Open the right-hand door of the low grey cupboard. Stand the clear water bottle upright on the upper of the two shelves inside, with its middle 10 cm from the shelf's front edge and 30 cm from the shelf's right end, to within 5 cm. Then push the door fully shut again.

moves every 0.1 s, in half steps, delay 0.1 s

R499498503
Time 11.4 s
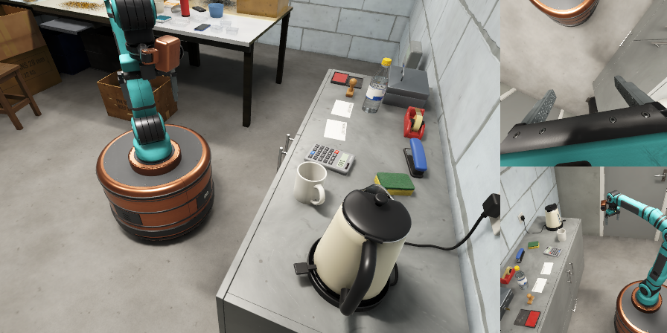C542 R440603426500600500592500539110

R506502506499498498500
R519512512496494498493
R537524522493488497500
R553538531491482496494
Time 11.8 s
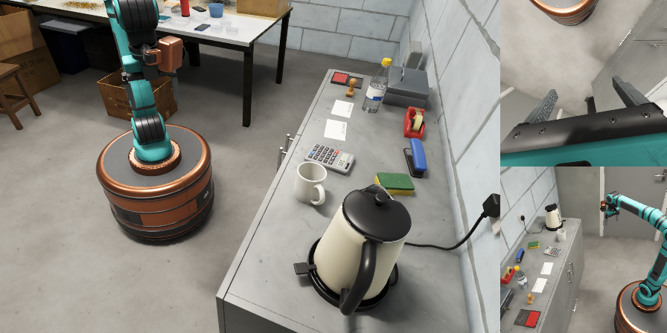C542 R442605427501600499591500541103

R572548539490478494500
R584558543486474492494
R591562548487472489500
R592562552487472489494
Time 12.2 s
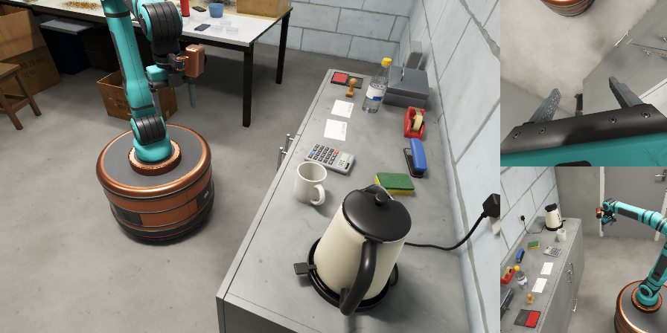C542 R456614433504600492585501553091

R593562551487472489500
R593562551487472487494
R593564551487472487500
R593562551489472486494
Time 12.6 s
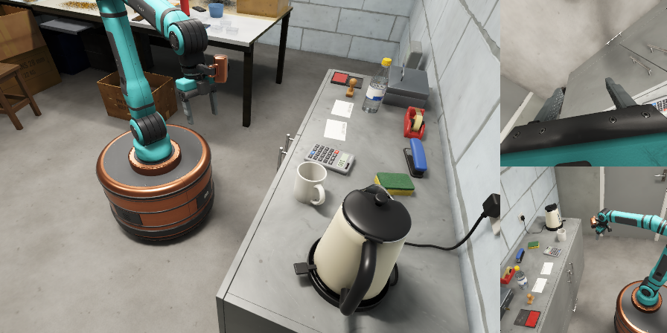C542 R473626442513598485574501568079

R593562551489472486500
R595562550491472485494
R595564553491474485500
R595562553491474485494
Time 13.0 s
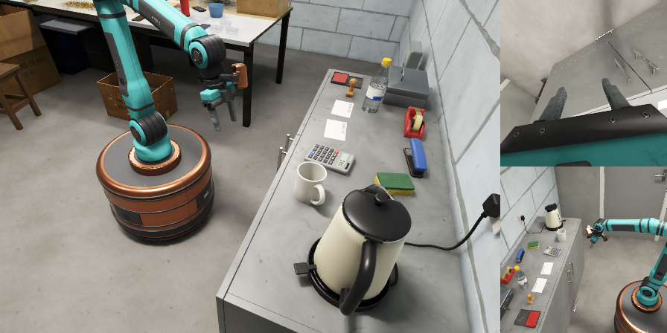C542 R493640452525595481559500581067

R595562553491476485500
R595562553493476484496
R588558550494478485500
R580552545494480485500
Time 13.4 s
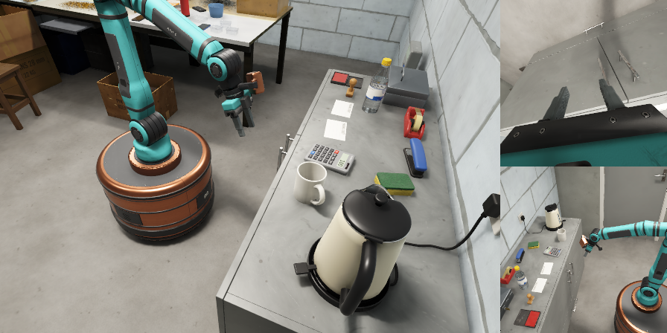C542 R508650461534592480548501588057

R564542537496484489500
R549530527498488489500
R528518516499492494500
R512506509500496496497
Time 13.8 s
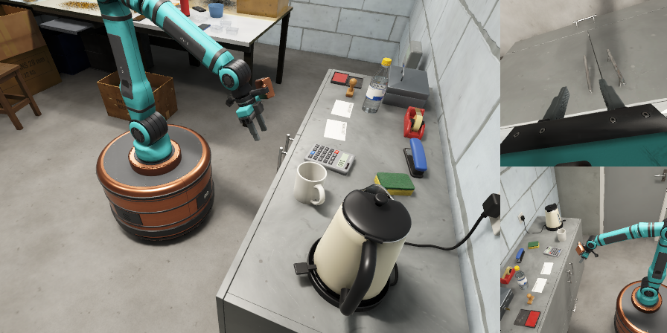C542 R519658467542589482539500592057

R502500503499498498497
hold
hold
hold
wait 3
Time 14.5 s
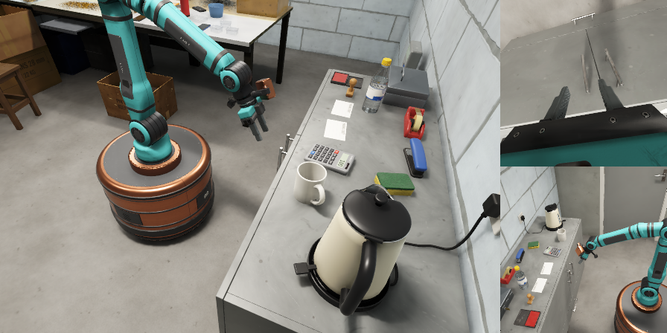C542 R521658467543588482538500592054

R496496500
R496494500
hold
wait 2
R508508498
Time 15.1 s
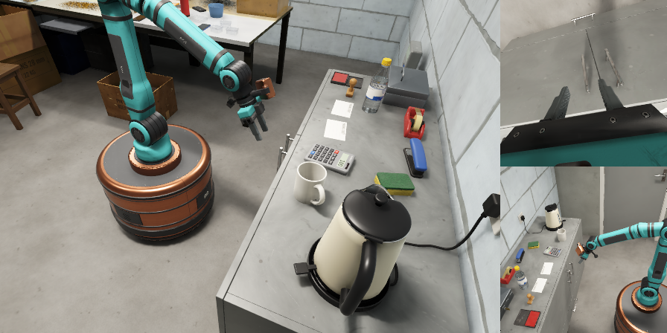C542 R520658467543588482538500592054

R519518493500500500495
R537536487
R548548483500500500491
R555556479
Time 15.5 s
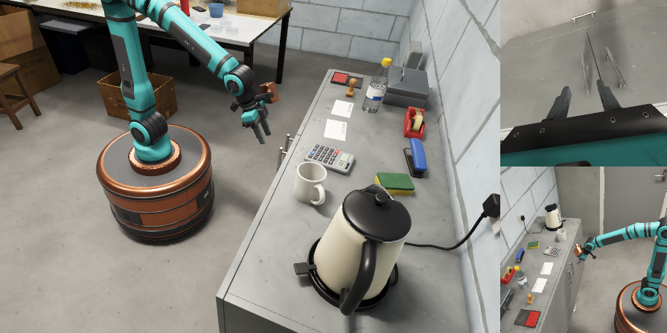C542 R525662466543588482538500592044

R558558477500500500496
R558556480
R554552482
R540542485
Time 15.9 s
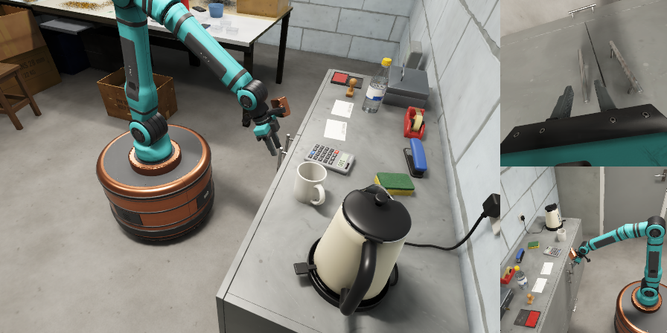C542 R536674461543589482538500592040

R530530487
R515514494
hold
hold
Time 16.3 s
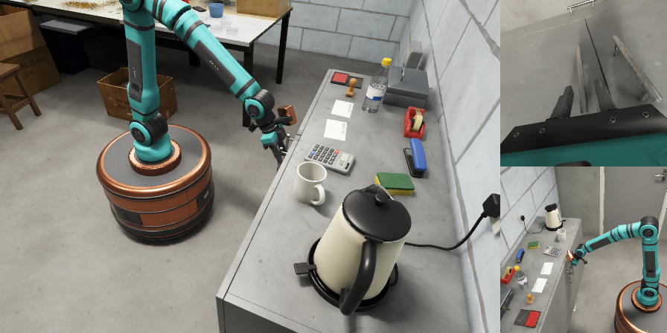C542 R541679459543589482538500592040

R498496501499500498460
hold
hold
hold
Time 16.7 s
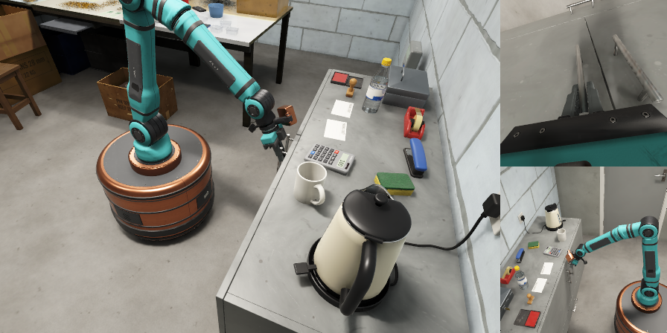C542 R541679459543588482538500592012

hold
R498498504500500500500
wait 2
R490498506500498500500
R480498510500496500500
R468498512500494500500
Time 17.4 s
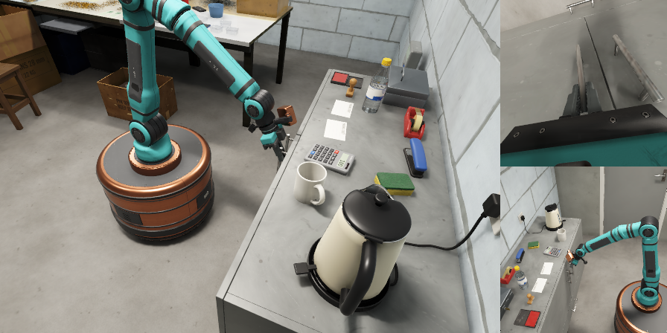C542 R541679459543588482538500592012

R455498518500492500500
R438498521500490500500
R422498525500486500500
R403498528500484500500
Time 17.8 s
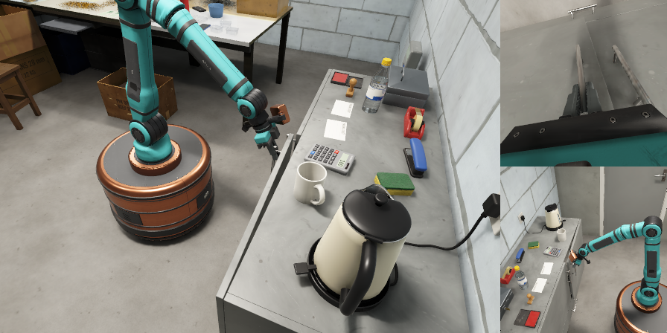C542 R534679461544588484534500594012

R388498527500482500500
R377498524500480500500
R372498520501478502500
R370498517501478502500
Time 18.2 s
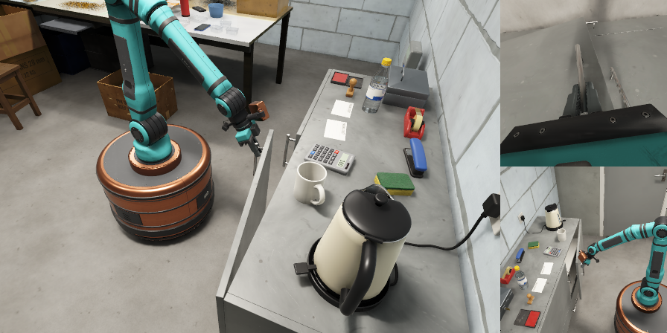C542 R515679466546588489523500597012

R370498512501478502500
R370498508501478502500
R371498502501480502500
R371498498501480502500
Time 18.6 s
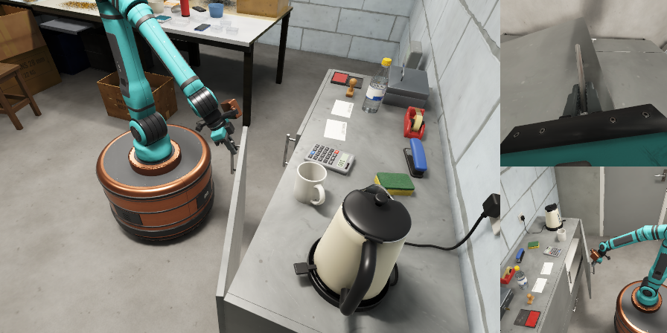C542 R492679468547588496508500600012

R372498492501480502500
R372498488501478502500
R373498482501478502500
R373498478499478503500
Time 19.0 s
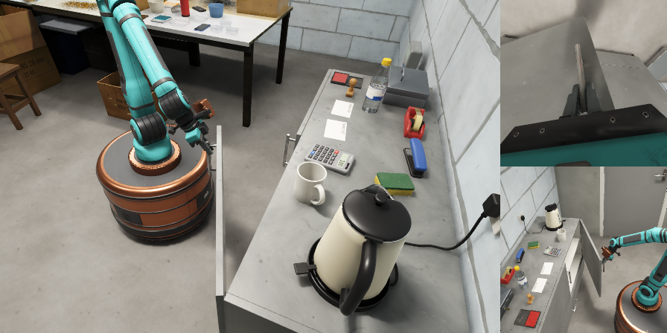C542 R469679466548588503495500600012

R374498473499478503500
R377498469499478503500
R378498463499478503500
R380498460501478502500
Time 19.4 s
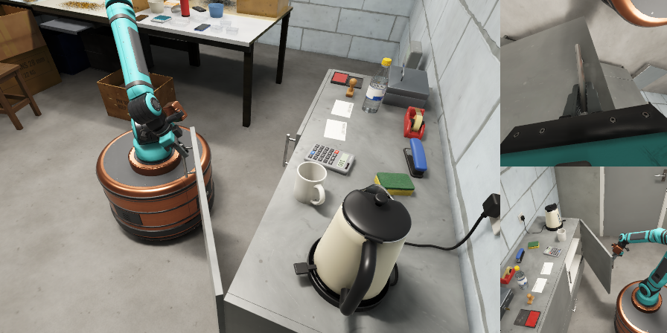C542 R446679461547588509481500598012

R382498454498478501500
R383498449498478501500
R386498445499478503500
R387498439499478503500
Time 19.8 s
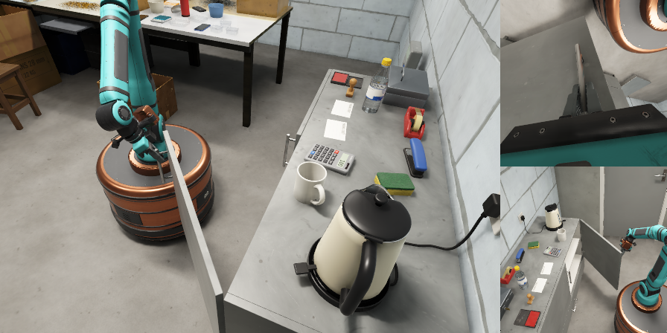C542 R424679453545588516467500594012

R389498436498478501500
R394498431500478500500
R396498427500478500500
R398498423500478500500
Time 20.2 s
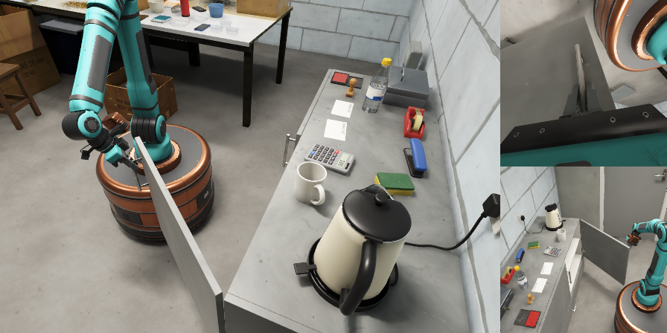C542 R404679441542588522454500589012

R401498419500478500500
R405498415500478500500
R408498413500478500500
R416498413498480501500
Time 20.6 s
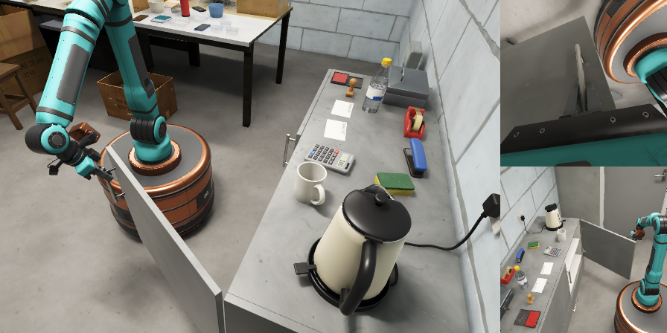C542 R386679427539588527442500581012

R424498415498482501500
R437498426498484501500
R450498439500486500500
R464498456500490500500
